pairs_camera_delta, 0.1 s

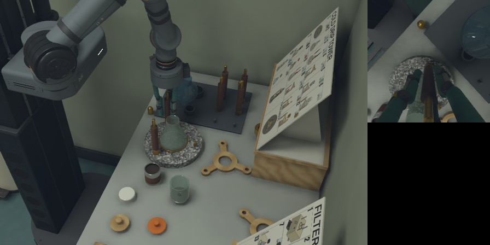R -53 -39 1434, 0 70 71, 30 -68 67, 32. Camera 1852, 0 -70 -72

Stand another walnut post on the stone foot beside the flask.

position x=+0 y=-10 z=-11 rotation rx=+0.0 ry=+0.0 rz=-0.1 grip=+6
